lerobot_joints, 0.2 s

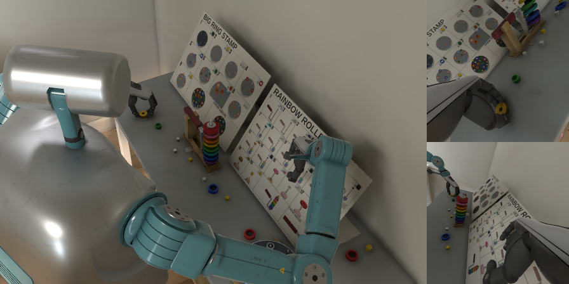R joints 52 47 -29 97 80 -79 2, 519 -230 1002, -17 26 -95, 82 57 0, 32, tips 16 14 109, 15 80 109, 7 44 74. L joints 47 58 -53 78 87 -44 -31, 535 375 815, 0 0 -100, -82 57 0, 24, tips 16 -27 125, 24 -66 125, 6 -66 126. Torso joints 310. Base. Camera -254 -628 1975, 53 45 -72, 66 -75 1
{"right_j1.pos": 52.5, "right_j2.pos": 46.6, "right_j3.pos": -29.2, "right_j4.pos": 97.5, "right_j5.pos": 80.1, "right_j6.pos": -79.1, "right_j7.pos": 2.2, "right_grip.pos": 34, "right_thumb_x.pos": 16.0, "right_thumb_y.pos": 14.4, "right_thumb_z.pos": 108.6, "right_index_x.pos": 15.4, "right_index_y.pos": 80.0, "right_index_z.pos": 109.4, "right_middle_x.pos": 6.7, "right_middle_y.pos": 43.6, "right_middle_z.pos": 74.1, "left_j1.pos": 46.8, "left_j2.pos": 58.3, "left_j3.pos": -53.1, "left_j4.pos": 77.6, "left_j5.pos": 86.5, "left_j6.pos": -43.6, "left_j7.pos": -30.5, "left_grip.pos": 25, "left_thumb_x.pos": 15.5, "left_thumb_y.pos": -26.6, "left_thumb_z.pos": 124.8, "left_index_x.pos": 23.9, "left_index_y.pos": -66.1, "left_index_z.pos": 125.1, "left_middle_x.pos": 6.5, "left_middle_y.pos": -65.8, "left_middle_z.pos": 125.6, "t1.pos": 310.1, "forward.pos": 0.0, "left.pos": 0.0, "turn_left.pos": 0.0}

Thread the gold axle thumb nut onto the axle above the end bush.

{"right_j1.pos": 52.5, "right_j2.pos": 46.6, "right_j3.pos": -29.2, "right_j4.pos": 97.4, "right_j5.pos": 80.1, "right_j6.pos": -79.1, "right_j7.pos": 2.2, "right_grip.pos": 34, "right_thumb_x.pos": 16.1, "right_thumb_y.pos": 14.5, "right_thumb_z.pos": 108.1, "right_index_x.pos": 16.0, "right_index_y.pos": 79.6, "right_index_z.pos": 108.9, "right_middle_x.pos": 6.7, "right_middle_y.pos": 43.7, "right_middle_z.pos": 73.5, "left_j1.pos": 46.7, "left_j2.pos": 58.2, "left_j3.pos": -53.2, "left_j4.pos": 77.5, "left_j5.pos": 86.6, "left_j6.pos": -43.5, "left_j7.pos": -30.7, "left_grip.pos": 25, "left_thumb_x.pos": 15.3, "left_thumb_y.pos": -25.4, "left_thumb_z.pos": 124.6, "left_index_x.pos": 23.9, "left_index_y.pos": -62.1, "left_index_z.pos": 126.1, "left_middle_x.pos": 6.5, "left_middle_y.pos": -66.8, "left_middle_z.pos": 125.6, "t1.pos": 310.0, "forward.pos": 0.0, "left.pos": 0.1, "turn_left.pos": 0.0}
